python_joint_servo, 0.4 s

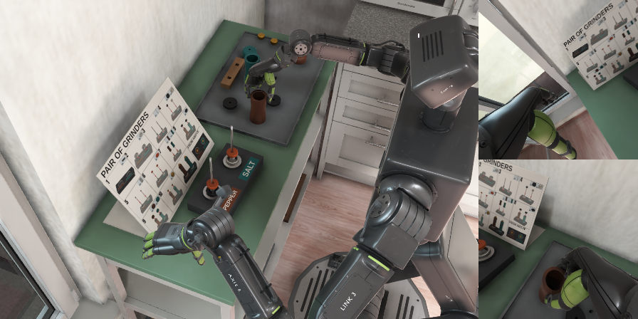R joints 25 52 -22 97 65 -59 22, 522 -296 889, -2 37 -93, 100 6 0, 35, tips 15 8 125, 15 73 125, 6 43 74, -10 41 66, -21 39 59. L joints 32 59 -9 113 56 -90 25, 475 368 1025, 0 0 -100, -100 0 0, 96, tips 15 12 123, 21 -106 124, 4 -106 125, -13 -107 122, -28 -104 102. Torso joints 436. Base. Camera 135 848 2085, 23 -58 -78, -93 -36 0
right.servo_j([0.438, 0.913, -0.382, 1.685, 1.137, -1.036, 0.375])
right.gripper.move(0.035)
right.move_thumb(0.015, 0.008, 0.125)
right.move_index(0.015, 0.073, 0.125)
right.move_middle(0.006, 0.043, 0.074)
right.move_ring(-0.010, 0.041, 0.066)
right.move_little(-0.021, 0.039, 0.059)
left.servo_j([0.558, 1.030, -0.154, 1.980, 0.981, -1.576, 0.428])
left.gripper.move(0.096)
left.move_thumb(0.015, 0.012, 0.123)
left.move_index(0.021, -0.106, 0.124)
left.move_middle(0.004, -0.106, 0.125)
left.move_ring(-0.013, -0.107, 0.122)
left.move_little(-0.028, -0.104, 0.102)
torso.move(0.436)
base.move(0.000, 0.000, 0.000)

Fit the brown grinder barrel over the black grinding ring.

right.servo_j([0.467, 0.931, -0.377, 1.753, 1.144, -1.094, 0.426])
right.gripper.move(0.018)
right.move_thumb(0.016, 0.028, 0.123)
right.move_index(0.017, 0.055, 0.121)
right.move_middle(0.006, 0.043, 0.068)
right.move_ring(-0.010, 0.041, 0.061)
right.move_little(-0.020, 0.039, 0.056)
